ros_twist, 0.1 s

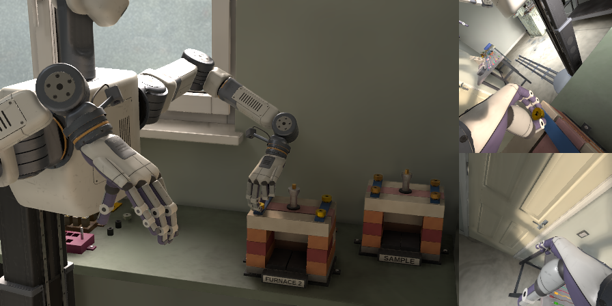R 421 -381 491, 0 0 -100, 100 0 0, 96, tips 15 -12 123, 21 106 124, 4 106 125, -13 107 122, -28 104 102. L 294 443 203, 0 0 -100, 17 98 0, 18, tips 19 -29 124, 24 -63 126, 5 -61 125, -10 -43 56, -22 -42 51. Base. Camera 929 -1181 896, -39 87 -30, 91 41 0

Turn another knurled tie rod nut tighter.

right_twist: {linear: {x: 0.000, y: 0.000, z: 0.000}, angular: {x: 0.00, y: 0.00, z: 0.00}}
right_gripper: {position: 0.096}
right_thumb: {thumb_x: 0.000, thumb_y: 0.000, thumb_z: 0.000}
right_index: {index_x: 0.000, index_y: 0.000, index_z: 0.000}
right_middle: {middle_x: 0.000, middle_y: 0.000, middle_z: 0.000}
right_ring: {ring_x: 0.000, ring_y: 0.000, ring_z: 0.000}
right_little: {little_x: 0.000, little_y: 0.000, little_z: 0.000}
left_twist: {linear: {x: -0.002, y: 0.004, z: -0.001}, angular: {x: -0.04, y: -0.05, z: -0.55}}
left_gripper: {position: 0.003}
left_thumb: {thumb_x: 0.000, thumb_y: 0.000, thumb_z: 0.000}
left_index: {index_x: 0.000, index_y: 0.000, index_z: 0.000}
left_middle: {middle_x: 0.000, middle_y: 0.000, middle_z: 0.000}
left_ring: {ring_x: 0.000, ring_y: 0.000, ring_z: 0.000}
left_little: {little_x: 0.000, little_y: 0.000, little_z: 0.000}
cmd_vel: {linear: {x: 0.000, y: 0.000}, angular: {z: 0.00}}
